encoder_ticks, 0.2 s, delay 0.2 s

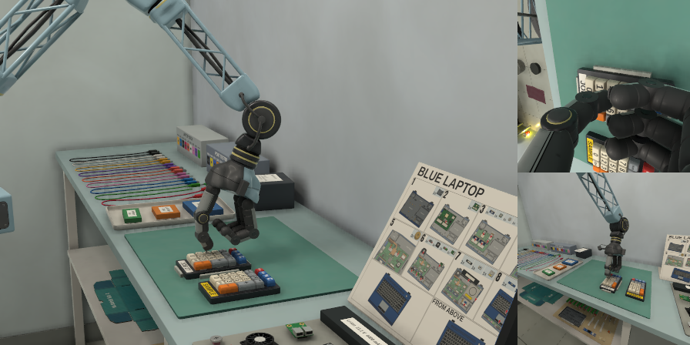R joints 20 40 -15 102 2 63 -20, 519 -316 62, -41 11 -90, 87 -24 -43, 0, tips 0 0 176, 30 14 132, 0 15 132, -30 14 132. Torso joints 438. Camera -206 -1581 561, 54 81 -24, 83 -56 -1
2272,2498,1873,3211,2070,2770,1822,0,0,0,176,30,14,132,0,15,132,-30,14,132,438

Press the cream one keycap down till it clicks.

2267,2485,1873,3239,2069,2757,1825,0,0,1,177,30,14,132,0,15,132,-30,15,133,438
